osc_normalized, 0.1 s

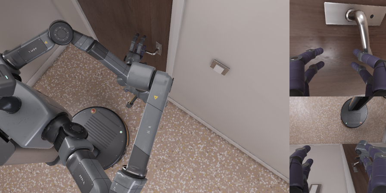R 387 -364 1370, 0 0 -100, 0 100 0, 151, tips 22 -87 176, 22 87 176, -22 87 176, -22 -87 176. L 707 -72 1050, 95 29 -10, -10 -2 -99, 84, tips 22 52 175, 22 -51 176, -22 -50 176, -22 50 176. Camera 225 -546 2308, 17 19 -97, 59 -80 -6

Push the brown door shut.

[0.000, 0.000, 0.000, 0.000, 0.000, 0.000, -1.00, 0.000, 0.000, 0.000, 0.000, 0.000, 0.000, 0.000, 0.000, 0.000, 0.000, 0.000, 0.000, 0.027, -0.002, 0.000, 0.000, -0.004, 0.024, -0.17, 0.000, 0.000, 0.000, 0.000, 0.000, 0.000, 0.000, 0.000, 0.000, 0.000, 0.000, 0.000]
